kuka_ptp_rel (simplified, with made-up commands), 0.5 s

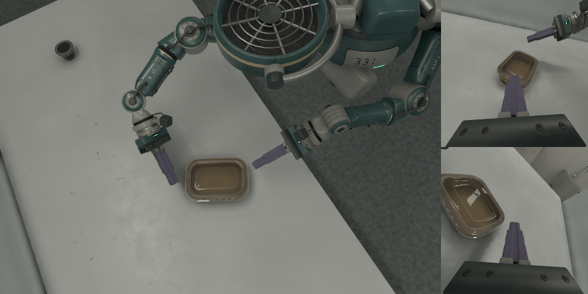R joints 124 88 -148 50 -11 60 -127, 374 -515 101, 77 35 -53, 62 -62 49, 0. L joints 53 -16 -68 75 -143 44 26, 340 -286 98, 30 -84 -46, -85 -45 27, 0. Torso joints 414. Camera 671 -319 1032, -38 -7 -92, 2 100 -8

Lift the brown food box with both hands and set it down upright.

R: PTP_REL {A1 -3.28, A2 0.03, A3 3.32, A4 -0.11, A5 -0.07, A6 0.05, A7 -0.02}
L: PTP_REL {A1 -0.03, A2 0.01, A3 0.12, A4 0.05, A5 0.02, A6 0.10, A7 -0.11}
SET_torso({t1 -10.4})
